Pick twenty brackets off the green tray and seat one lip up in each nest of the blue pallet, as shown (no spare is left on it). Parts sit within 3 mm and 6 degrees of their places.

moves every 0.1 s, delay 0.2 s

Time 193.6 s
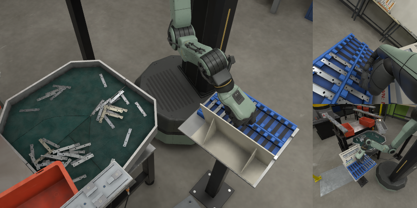C555 R567728391503600500574497433000t522542629i525568631m508554576r487551567e520710482

hold
R500504500500501499500
R500508500500503499500
R500509500
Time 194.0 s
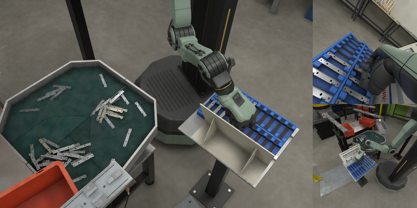C555 R567728391504600499574497432000t522542629i525568631m508554576r487551567e520710483

R500507500
R500504499
R500502500t501504498i501496498r500501500
R500501500t500502499i500499499r500501500
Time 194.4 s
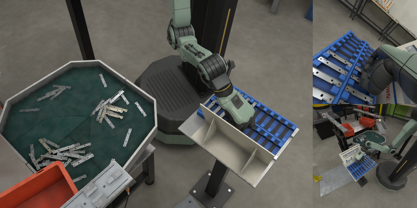C555 R567732391505600499572496431000t522542629i525568631m508554576r487551567e519711484

R500501500t500499500i500501500r500499500
Rr500499500
Rt500498500i500501500
Rt500498500i500502500
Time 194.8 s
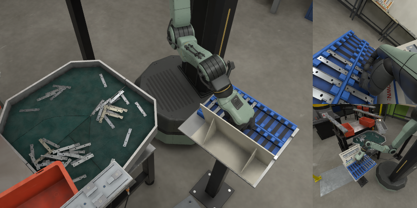C555 R567732390505600499572496431000t522542629i525568631m508554576r487551567e519711485

Rt500496500i500503500
Rt500496500
Rt500496501
hold
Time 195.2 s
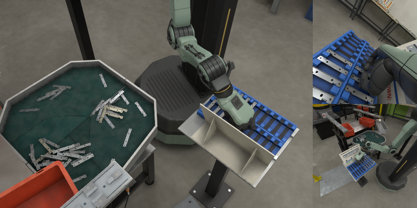C555 R567733390505600499572496431004t522539628i525571631m508554576r487551567e519711485

Rt500497501
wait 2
Rt500498501
hold
R499500500
R499495501
R499489502500500501500i499501500
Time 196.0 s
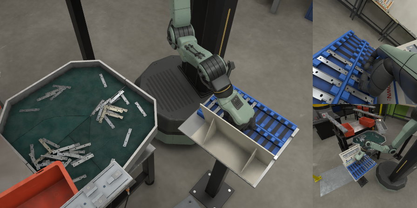C555 R567732390505600499572496431007t523537628i525571631m508554576r487551567e519711484

R496482508501500503500t500501500i499503500m500499504r500499504
R491479517501501504500t500503500m500500507r500499506
R482482526500506503500m500500507r500498509
R473488533500511501500m500500507r500499507
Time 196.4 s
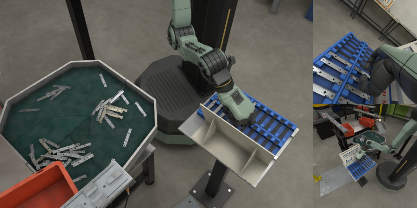C555 R566727393502600500572499430008t522536629i524573631m508553578r487550569e520710484

R466494536501515500500m500499506r500499506
R463499535501517500500
R460501530501518501500r500500502
R458502525501518501500m500500502
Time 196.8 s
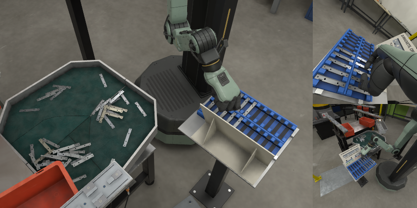C555 R553722407501600499558499418006t522538629i524575631m508553587r487548578e516714496

R456502518501518500500
R455503513501518501500
R456503509501519501500
R456503505500519501500
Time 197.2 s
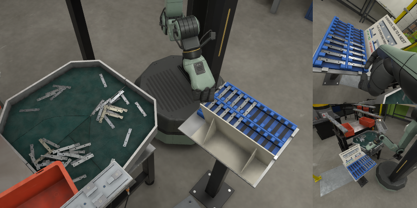C555 R534722417501600499533499406006t522538629i524575631m508552589r487548579e512716512

R456503502500518501500
R457503501501518501500
R457504500501519501500
R457504499500519501500
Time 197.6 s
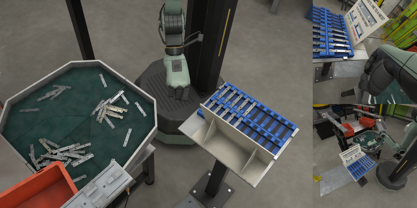C555 R514724419501600500505500400006t522538629i524575631m508552589r487548579e511716519

R457505499500518502500
R457506499500518502500
R456507499500519501500
R456508499500519501500
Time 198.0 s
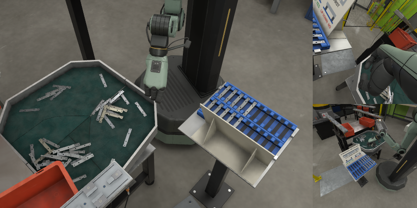C555 R495726418501600500478500403006t522538629i524575631m508552589r487548579e512716519

R456510499500519501500
R454511499500518501500
R453513499500518501500
R452515499500519501500
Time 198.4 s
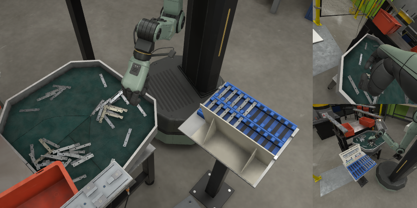C555 R476730418501600500451501413006t522538629i524575631m508552589r487548579e511716516

R452516499500518502500
R455515499500516502500
R460513499500513501500
R465512499500510501500
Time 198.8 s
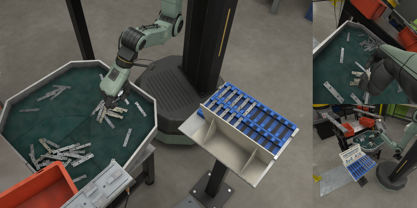C555 R455736417501600500429501429006t522538629i524575631m508552589r487548579e509716511

R471510499500506501500
R478508500500503501500
R488504500
R496501500
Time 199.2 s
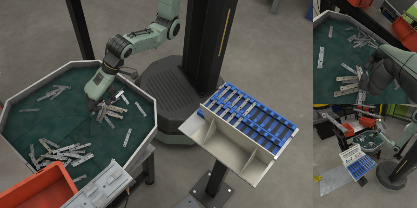C555 R441741416501600500421501439006t522538629i524575631m508552589r487548579e505715506

hold
hold
R506507492499500501500
R512513485499500502500
R514516482
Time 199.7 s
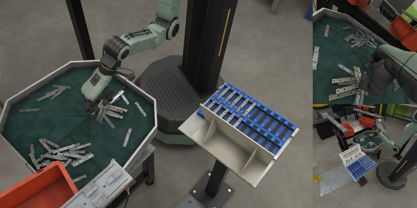C555 R439742416500600500421501439006t522538629i524575631m508552589r487548579e504715505

R513517482499500501500
R510517486498500501500
R506517492498500501500
R503515496
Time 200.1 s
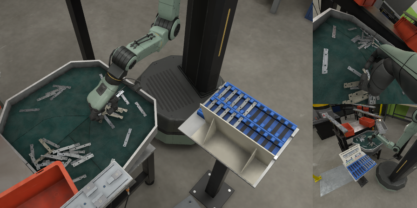C555 R445749408498600499421498439006t522538629i524575631m508552589r487548579e505715505

R501511499
R500506500
hold
hold
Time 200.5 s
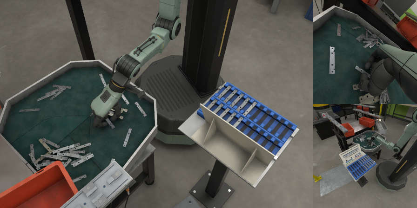C555 R446754406497600498421497439006t522539629i524575631m508552589r487548579e506715505

Rt500501500i500498500
Rt500504500i501495500
Rt500504500i501495500
Rt500504500i501495500
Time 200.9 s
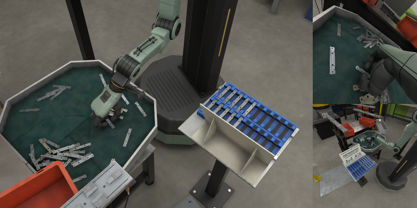C555 R446755406498600498421497439005t522539629i524574631m508552589r487548579e506715505

R500502501t499503500i500495500
Ri500495500
Rt500499499i500499499
Rt500502498i500497498m500500498r500500498
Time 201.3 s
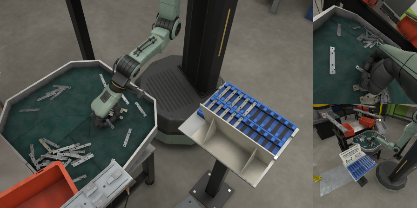C555 R446755406498600497421497439000t523543629i525569631m508552589r487548579e506715505

Rt501505497i501495497m500500496r500500496
hold
Ri501494498m500500496r500500496
R501499499t500506498m500500496r500500497
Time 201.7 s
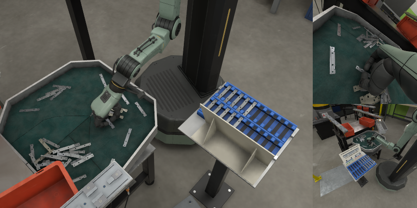C555 R446755406497600497421496439000t523542628i524568630m508553587r487548577e506715506

R503497497m500500496r500500497
R506496493m500500496r500501497
R508496490
R508496489t501506497m500500496r500501497
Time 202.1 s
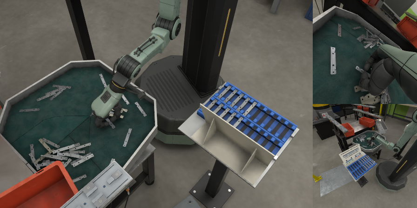C555 R447754406498600498421497439000t522542629i524568631m508553582r487548573e506715505

R507494490
R505489492m500501497r500501497
R503485496
R502482498
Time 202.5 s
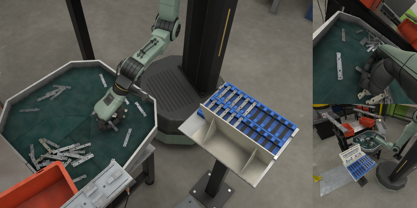C555 R450752401497600498421496439000t522542629i524568631m508553578r487550570e505715502

R501481499m500501499r500501499
R500487499
hold
hold
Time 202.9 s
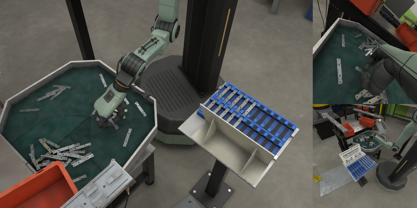C555 R451745400497600497421496439000t522542629i524568631m508554576r487551568e505714500

hold
R512494503500499500500
R526488506500497500500
R536485508500492500500
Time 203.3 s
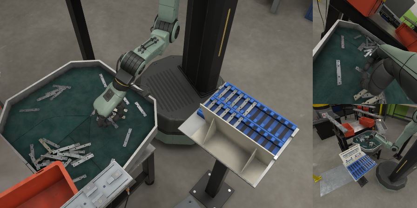C555 R453743400497600497421496439000t522542629i524568631m508554576r487551567e505715500

R541483509501487500500
R545481509501484500500
R547481510500483499500
R547483510500482499500
